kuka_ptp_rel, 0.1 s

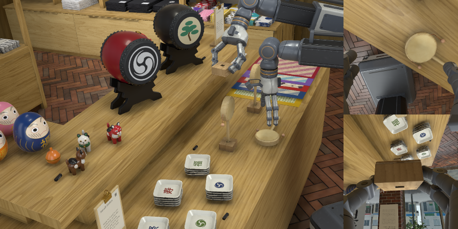R joints 23 104 107 38 -81 -149, 657 -270 972, 56 42 -72, -61 79 -1, 52, tips 0 -36 145, 12 32 147, -12 32 147. L joints -40 91 181 0 -91 116, 513 -214 784, 0 0 -100, -24 -97 0, 122, tips 0 71 145, 12 -69 147, -12 -69 147. Torso joints 510. Camera 1162 960 1535, -21 -85 -49, -96 28 -8

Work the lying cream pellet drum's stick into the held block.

R: GRIP(36.8)
L: PTP_REL {A1 -1.19, A2 -1.81, A3 2.4, A4 0.42, A5 2.02, A6 0.10}
L: GRIP(122.5)
